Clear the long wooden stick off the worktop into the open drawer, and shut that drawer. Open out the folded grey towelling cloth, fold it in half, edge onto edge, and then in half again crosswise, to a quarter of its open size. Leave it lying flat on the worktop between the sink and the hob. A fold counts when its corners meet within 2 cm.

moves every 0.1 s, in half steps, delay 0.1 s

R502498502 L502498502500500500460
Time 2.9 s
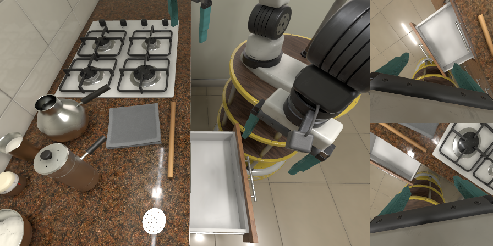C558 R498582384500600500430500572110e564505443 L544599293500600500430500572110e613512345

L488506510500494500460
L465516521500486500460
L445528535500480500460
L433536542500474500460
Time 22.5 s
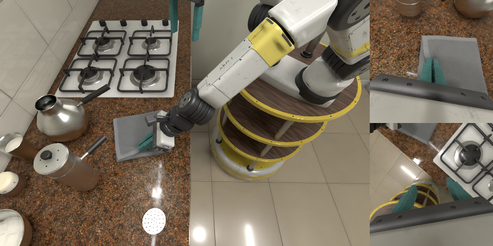C558 R495589390493598484419504558070e570505449 L459644315433574495493501600004e568538343

R487532532478474513500 L546498433502506500500
R487532532478474513500 L536498429502506500500e523512455
R487532532476476513500 L524498425500506500500e513518460
R487530532476476513500 L514498422500506500500e501524468
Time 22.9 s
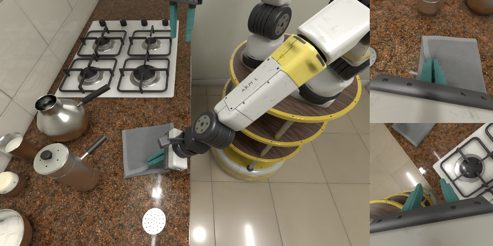C558 R491596397489593465409505541045e575505455 L468644300433574498497500600004e576538333

R487530532478474513500 L510490426500506500500e495524476
R489528530480474513500 L508482438e494520484
R491522524484480512500 L505468466500502502500e500502498
R496514518488486508500 L502462496e502490510
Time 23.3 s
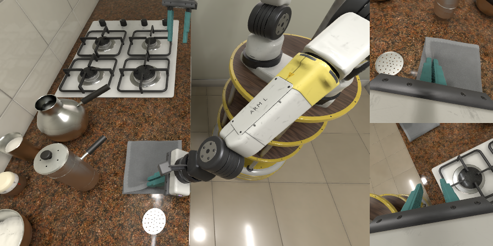C558 R488603403489584448403502523045e573506457 L469641286433574501501500600004e576542327

R500506510 L502472506
R502502504498498502500
hold
R502498500
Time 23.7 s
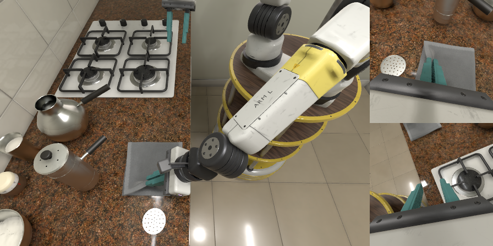C558 R487605405489582443402500519045e571506456 L469637286433574501501500600004e576540329

hold
hold
R504496500 L502498502
hold
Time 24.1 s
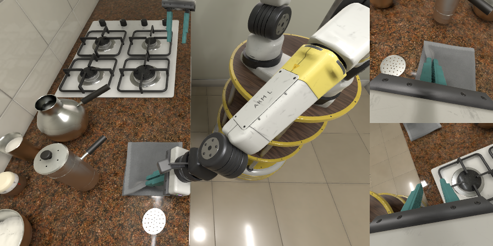C558 R487604405489582444402500519045e571506456 L469637286433574501501500600004e576540329

L502498502
R504498500
hold
hold
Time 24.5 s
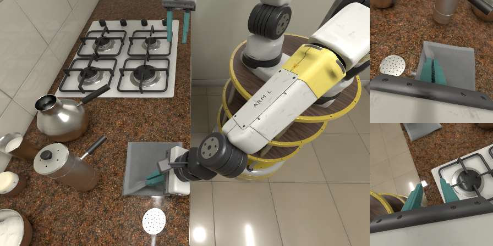C558 R487604405489582444402500519045e571506456 L469637286433574501501500600004e576540329

L503478524
L503462550
L502462570
L504476582
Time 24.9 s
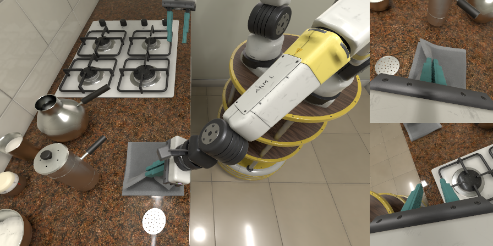C558 R488604405489582444402500519045e571506457 L469632293433574501501500600004e578536333

L504488586
L504496588500502500500
L504498590
L504498590e505482528
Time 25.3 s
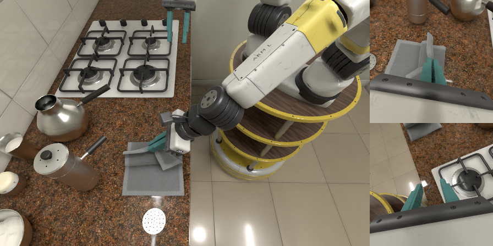C558 R487604405489582444402500519045e571506456 L469630312433574501501500600004e580529341

L504498590e505484528
L504498588e503486530
L504498590e501486532
L504500590e499488532
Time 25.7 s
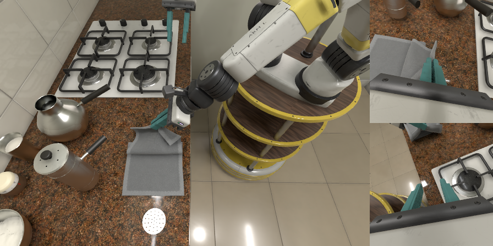C558 R487604405489582444402500519045e571506456 L470630332433574501501500600004e582524348

L504504588e497492526
L504512584e494500514
L504532576e484516482
L504552562e477534453
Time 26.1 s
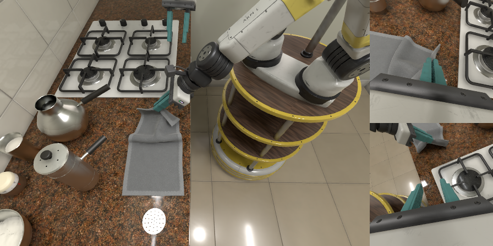C558 R487604405489582444402500519045e571506456 L470632351433574501501500600004e582522353

L501554546e473544441
L501546524500500500536e477542447
L504526508e487526470
Le494510488
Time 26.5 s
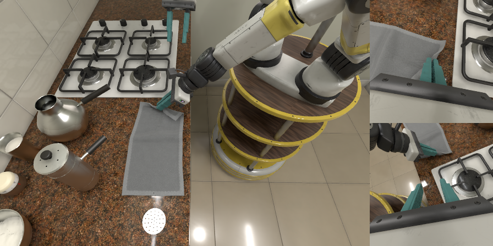C558 R487604405489582444402500519045e571506456 L470643359433574500501500600004e577530343

hold
hold
hold
hold
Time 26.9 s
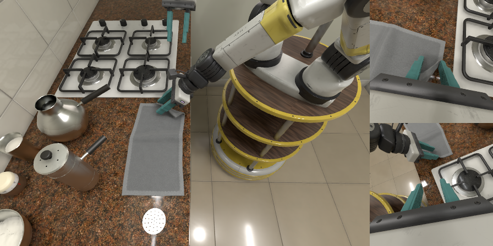C558 R487604405489582444402500519045e571506456 L470643359433574501501500600040e577531342

hold
hold
hold
L504498498
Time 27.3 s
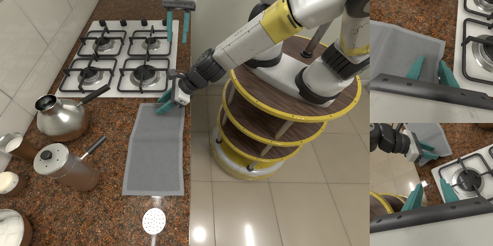C558 R487604405489582444402500519045e571506456 L470643359433574501501500600040e577531342

hold
hold
hold
L502468500
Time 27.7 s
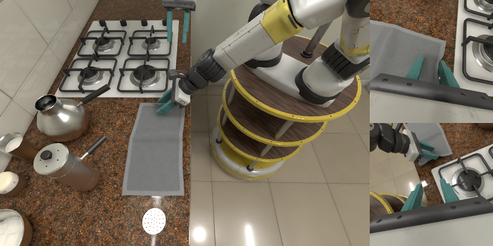C558 R487604405489582444402500519045e571506456 L470643359433574501501500600040e577531342

L502438496
L503424476
L501432448500500502500
L498458420500500504500e512486516
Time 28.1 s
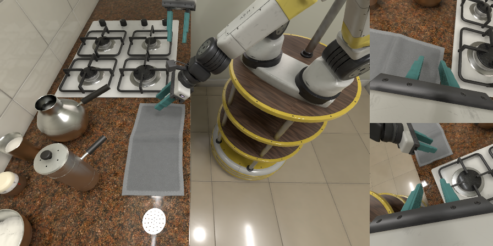C558 R487604405489582444402500519045e571506456 L470631355433574501501500600040e581523353

L501492400e503512458
L501506390500500502500e498522440
L499508394
L499508394500500504500
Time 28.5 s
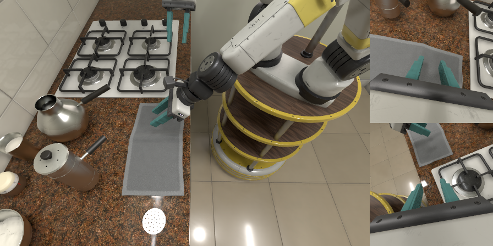C558 R487604405489582444402500519045e571506456 L469629333432573501502500600040e583523350

L499506394
L501506392
L499506394500500502500
L499506394500500504500e491538448
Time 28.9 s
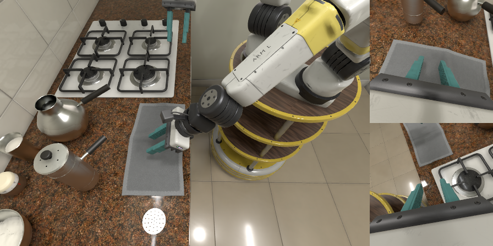C558 R487604405489582444402500519045e571506456 L468631310431572501502500600040e581529341

L501506400e491540448
L500504420
L499502444498498502500
L501500472
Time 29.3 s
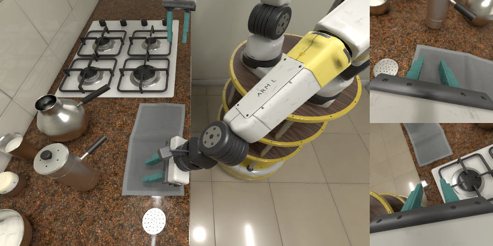C558 R487604405489582444402500519045e571506457 L468632291430571502502500600040e578536331

hold
L502498502500500502500
hold
L504498500
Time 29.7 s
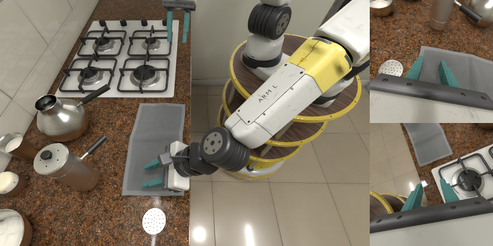C558 R488604405489582444402500519045e571506457 L468632288429570501501500600040e578538330

L504502498
L506518488
L507536478
L509546476502498500500
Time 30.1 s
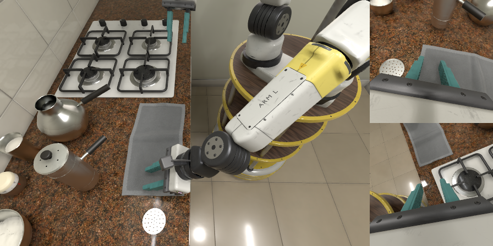C558 R487604405489582444402500519045e571506456 L468635286429570501501500600040e578539328

L508546482
L506536488
L502526498498500500492
L502512504
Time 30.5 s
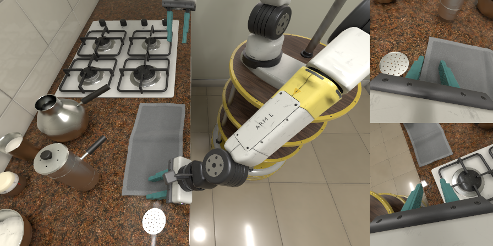C558 R487604405489582444402500519045e571506457 L469645283429571501501500600040e577545323

L504504508500500500490
L504502510
L502502512
L502502512500500498490
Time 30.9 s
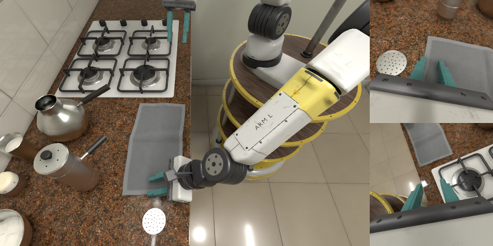C558 R488604405489582444402500519045e571506457 L469645284429570500500500600030e577545323

L502502514500500500490
L504502512500500500490
L504502510500500500490
L504502506500500498495
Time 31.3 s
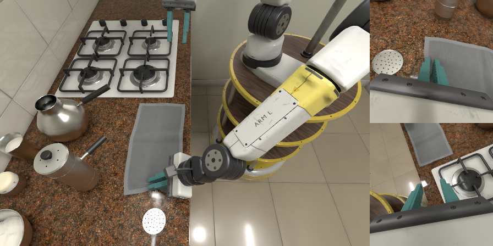C558 R488604405489582444402500519045e571506456 L469645286429570500500500600010e577544323

L504500504500502498495
L502486500
L502472498500500500500
L502468498
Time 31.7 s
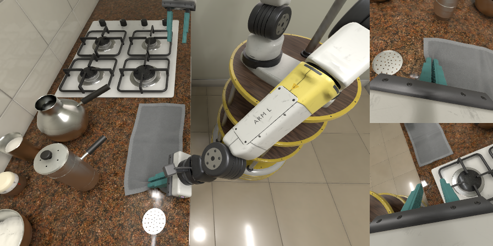C558 R487604405489582444402500519045e571506456 L469644287429571501501500600004e577543324

L504474498500500500490
L502484498
hold
hold
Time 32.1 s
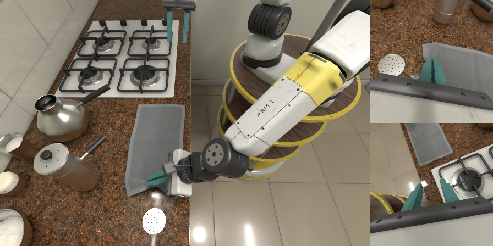C558 R488604405489582444402500519045e571506457 L469639286429571501501500600004e577541327

hold
L503480524498500500500e508486508
L503462550496500500500
L500460568494500500500
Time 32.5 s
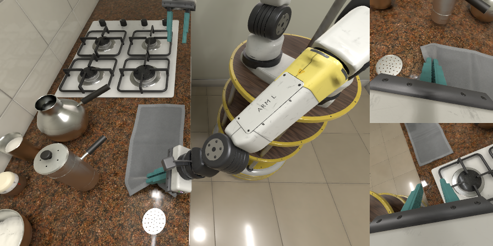C558 R487604405489582444402500519045e571506457 L469637289429571500501501600004e578539327

L500468578492500500500
L500480582490500500500
L500488584490500500500
L500494586490502500500
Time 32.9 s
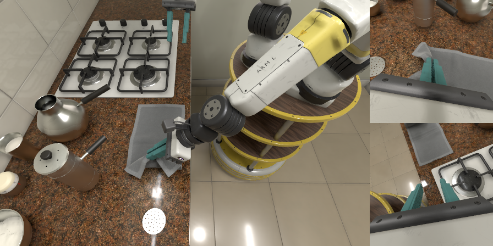C558 R488604405489582444402500519045e571506456 L468631307429571495501507600004e582530336

L500494586490502500500
L502494584490500502500
L502496586492500502500e510500490
L502494584492502500500e496496512
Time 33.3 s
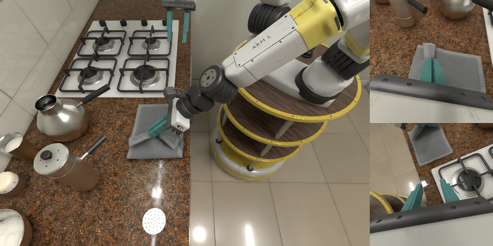C558 R487604405489582444402500519045e571506456 L468630325429570490501515599004e585527337

L500494588490502500500e487494526
L500500586490500500500e481498526
L500510584490500500500e473504525
L500530574492500502500e464518515
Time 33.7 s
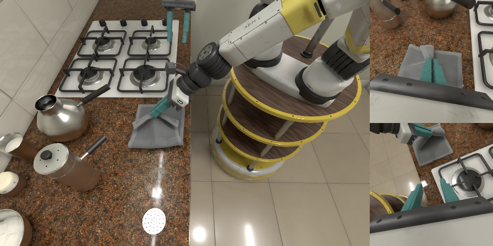C558 R487604405489582444402500519045e571506456 L467630344429569486502521598004e583526341

L500546560492500502500e458530505
L501550540
L503544520498500500536
L504526506
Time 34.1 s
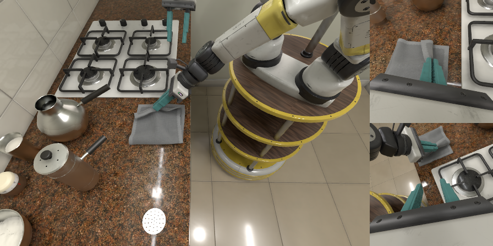C558 R487604405489582444402500519045e571506456 L467640356429568483502525597004e575531343

hold
hold
hold
hold
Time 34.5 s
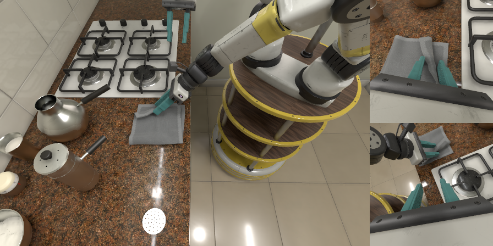C558 R487604405489582444402500519045e571506456 L467642356429568483502526597040e573534342

L502498500
hold
hold
hold
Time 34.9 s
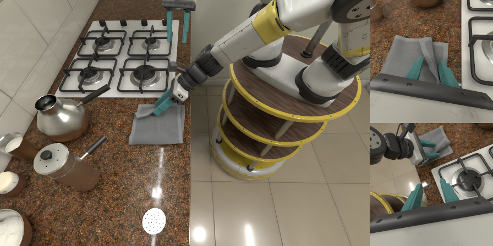C558 R487604405489582444402500519045e571506456 L467642356429568483502526597040e573534342

L504470500
L504440496
L512422484
L521422467
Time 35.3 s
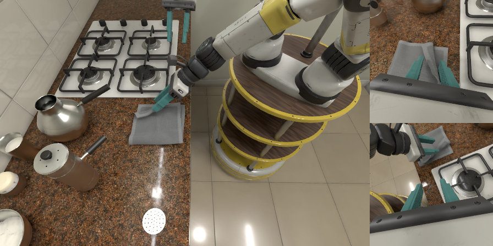C558 R487604405489582444402500519045e571506456 L468634355429568483502526597040e577530344

L533442443
R502500496 L546466423
R503510472504498502500 L552480411e555480479
R505520446508496502500 L550482411e550484481
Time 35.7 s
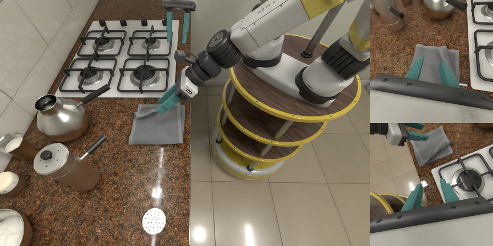C558 R487605404489582444402500519045e571506456 L475623341429568483502526597040e590521344

R506528424512494502500 L550484413e549488479
R506532412514494502500 L552482411e549490479
R506534406516494504500 L552482411e546492481
R506534406514494504500 L552482413e544494481
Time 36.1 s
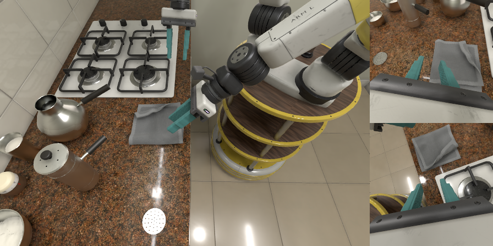C558 R488611387490587451401497514045e565506450 L486619322429568483502526597040e602518340

R506534406514494504500 L550482415e540496483
R504534406514494504500 L550484415
R506534406514494504500 L550484413
R504532406514494502500 L546484419e526500487
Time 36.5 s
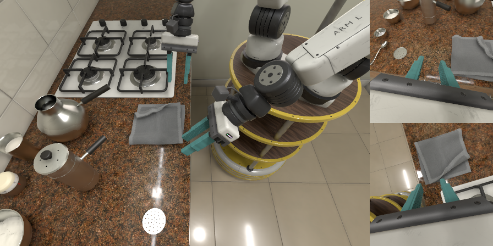C558 R489619366490592461401493508045e556506436 L497616303429568483502526597040e611516337

R504532408514494502500 L538486437
R504532414512494504500 L529490457
R504526432510494504500 L515494478
R503516452506496502500
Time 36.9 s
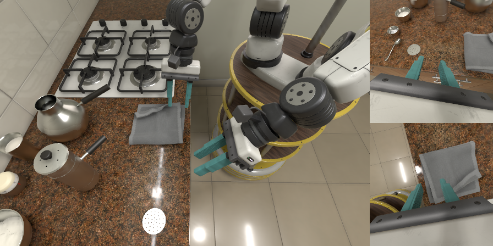C558 R489627346490595471401490503045e549510418 L504613290429568483502526597040e617516335

R503508476
hold
R502498502500500500500
hold
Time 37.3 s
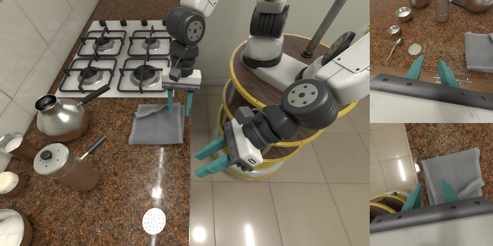C558 R490629341490596472401490502045e547512411 L504613290429568483502526597040e617516335

hold
L502498502
hold
R500498504 L500498504
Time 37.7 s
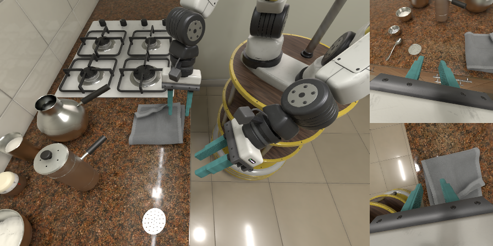C558 R490628341490596473401490501045e547512411 L504613290429568483502526597040e617516335

hold
hold
hold
R472506499506500500475
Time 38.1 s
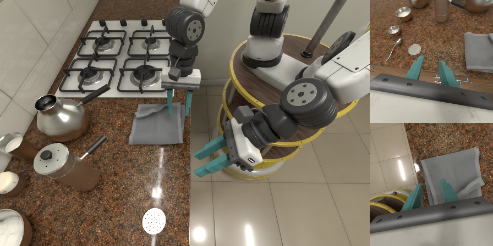C558 R489628341490596473401490502045e547512411 L504613290429568483502526597040e617516335

R440512494514502500500
R416516490520502501500
R404518490522502501500e454556415
R400518489524502501500
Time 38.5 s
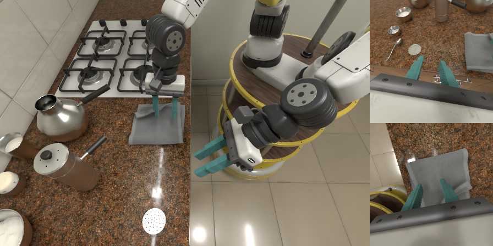C558 R475631339490598484401490501039e541517402 L504613290429568483502526597040e617516335

R406520490522502501500
R428532496516502502500
R456542501510502502500
R482542510 L502498504
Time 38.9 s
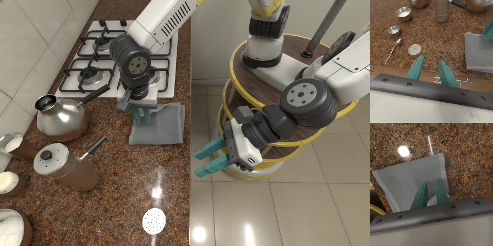C558 R457638338490599499401490501020e531532386 L504613290429568483502526597040e617516335

R495534522
R501516532
R501502540
R499494546
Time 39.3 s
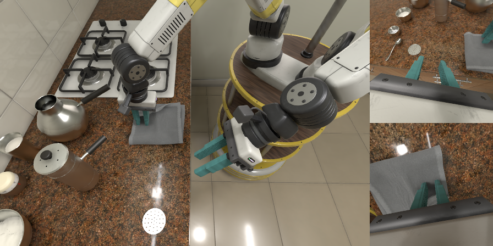C558 R456644343490599500401490501020e528534386 L504613290429568483502526597040e617516335

R501488550
R501486550
R501488550
R501494552502500500500
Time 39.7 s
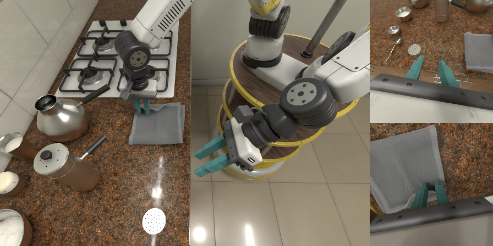C558 R455642353489599499401489501020e528530392 L504613290429568483502526597040e617516335

R501494550
R503466536500500500500
R512438518498500500525
R540442487490498500500
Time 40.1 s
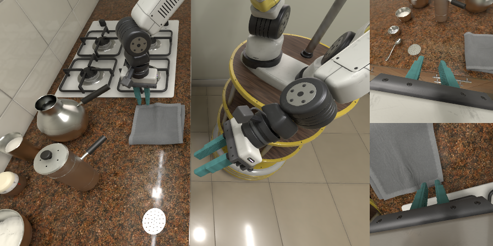C558 R455637362489599500401489501020e530526398 L503613290429568483502526597040e617516335

R573464460484498500500
R589482446480498499500
R592490442480498499500
R589492444480498499500e540476517
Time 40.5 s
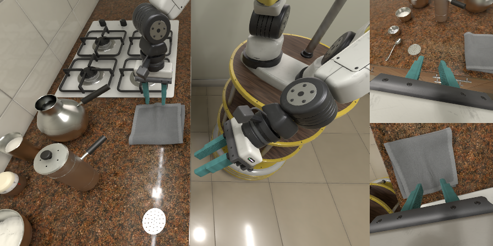C558 R471630353489599487401489501045e539518405 L504613290429568483502526597040e617516335

R587492446480498499500
R571494458484498500500
R549496471488500500500
R526498487
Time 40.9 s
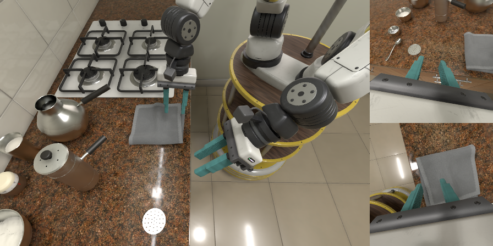C558 R487629343489596475401489501045e547513410 L504613290429568483502526597040e616516335

hold
hold
R500498502
R500502502
